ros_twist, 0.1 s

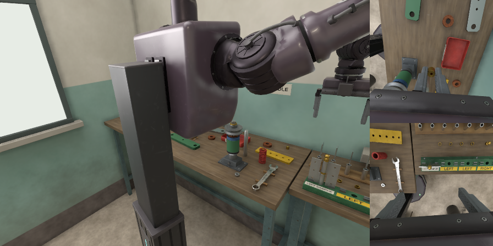R 436 -274 318, 0 0 -100, 26 -97 0, 110. L 426 219 250, 0 -1 -100, 98 21 0, 15. Base. Camera -278 -463 561, 51 77 -37, 81 -58 -8

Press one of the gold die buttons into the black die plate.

right_twist: {linear: {x: 0.002, y: 0.004, z: 0.000}, angular: {x: 0.00, y: 0.00, z: 0.00}}
right_gripper: {position: 0.110}
left_twist: {linear: {x: 0.055, y: 0.240, z: -0.031}, angular: {x: 0.05, y: -0.03, z: 0.08}}
left_gripper: {position: 0.000}
cmd_vel: {linear: {x: 0.000, y: 0.000}, angular: {z: 0.00}}
